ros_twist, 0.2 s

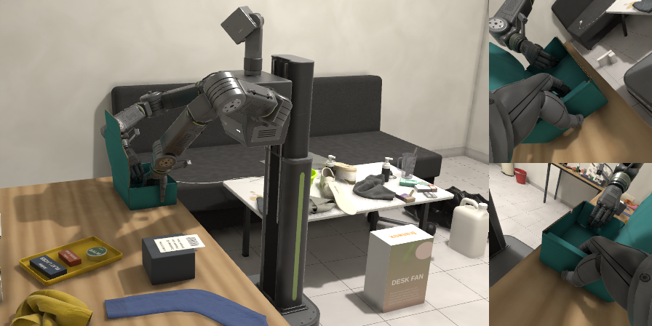R 436 -104 804, -31 -3 -95, -7 100 0, 6, tips 13 30 104, 18 49 105, 4 48 105, -11 52 102, -23 49 91. L 431 113 811, -1 0 -100, -4 100 0, 37, tips 14 -16 104, 18 -66 106, 4 -66 105, -10 -65 102, -23 -64 92. Base. Camera 923 1803 1499, -41 -86 -31, -91 42 3

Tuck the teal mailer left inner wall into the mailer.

right_twist: {linear: {x: 0.000, y: 0.000, z: 0.000}, angular: {x: 0.00, y: 0.00, z: 0.00}}
right_gripper: {position: 0.000}
right_thumb: {thumb_x: 0.000, thumb_y: 0.000, thumb_z: 0.000}
right_index: {index_x: 0.000, index_y: 0.000, index_z: 0.000}
right_middle: {middle_x: 0.000, middle_y: 0.000, middle_z: 0.000}
right_ring: {ring_x: 0.000, ring_y: 0.000, ring_z: 0.000}
right_little: {little_x: 0.000, little_y: 0.000, little_z: 0.000}
left_twist: {linear: {x: 0.005, y: 0.027, z: 0.005}, angular: {x: 0.00, y: 0.00, z: -0.03}}
left_gripper: {position: 0.022}
left_thumb: {thumb_x: -0.003, thumb_y: -0.020, thumb_z: -0.003}
left_index: {index_x: 0.000, index_y: 0.021, index_z: -0.003}
left_middle: {middle_x: 0.000, middle_y: 0.022, middle_z: -0.004}
left_ring: {ring_x: 0.000, ring_y: 0.014, ring_z: -0.005}
left_little: {little_x: 0.000, little_y: 0.008, little_z: 0.000}
cmd_vel: {linear: {x: 0.000, y: 0.000}, angular: {z: 0.00}}
